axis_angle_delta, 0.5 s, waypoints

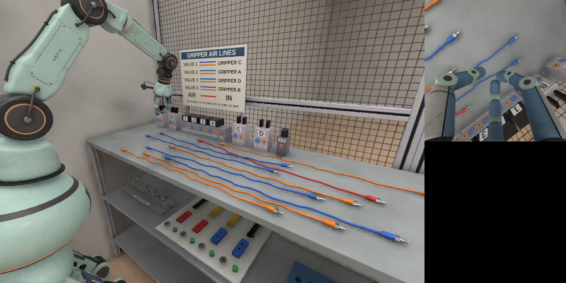R 515 91 168, -3 32 -95, 89 44 11, 15, tips 0 -27 146, 9 5 147, -9 5 146. Base. Camera -127 -748 366, 74 58 -34, 61 -79 -2

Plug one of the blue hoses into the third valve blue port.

position: 8.1 5.4 -9.4; rotation: 0.25 0.17 -0.95 31.2; gripper: 1.5; thumb: 0.0 0.0 0.0; index: -0.1 -0.1 0.0; middle: 0.0 0.0 0.0
base: 0.0 0.0 0.0
